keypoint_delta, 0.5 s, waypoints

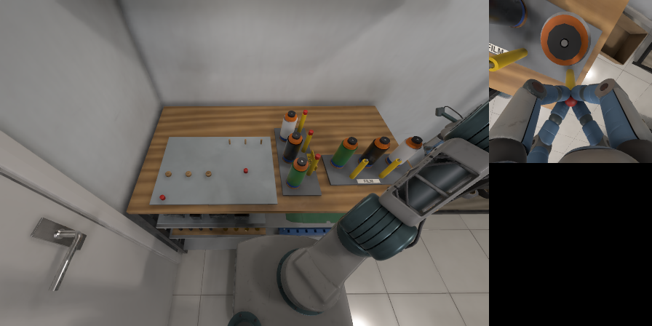R 677 548 410, 1 100 0, 95 -1 -33, 11, tips 0 -13 156, 14 0 156, 0 17 157, -15 0 157. Base. Head 2 55. Camera 686, 0 82 57, 100 0 0

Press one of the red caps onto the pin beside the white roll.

R502497501507500494486501502t500516491i474500483m500472482r528500482 B500500500
